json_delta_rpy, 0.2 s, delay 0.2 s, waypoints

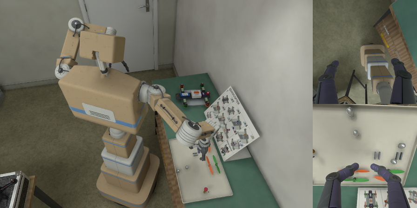R -22 -583 92, 1 1 -100, 89 46 1, 28, tips 0 -23 146, 0 22 146. L 383 144 279, 0 0 -100, 0 -100 0, 126, tips 0 75 146, 0 -74 147. Base. Camera -699 -550 1293, 62 23 -75, 33 -94 -1

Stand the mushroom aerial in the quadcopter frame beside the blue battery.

{"right": {"position": {"x": -51.6, "y": -22.2, "z": 0.5}, "rotation": {"roll": -0.9, "pitch": 0.8, "yaw": -2.9}, "grip": 0.23, "thumb": {"thumb_x": 0.0, "thumb_y": 0.3, "thumb_z": 0.1}, "index": {"index_x": 0.0, "index_y": 0.4, "index_z": 0.7}}, "left": {"position": {"x": 1.3, "y": 0.5, "z": -0.2}, "rotation": {"roll": 0.0, "pitch": -0.1, "yaw": 0.0}}}
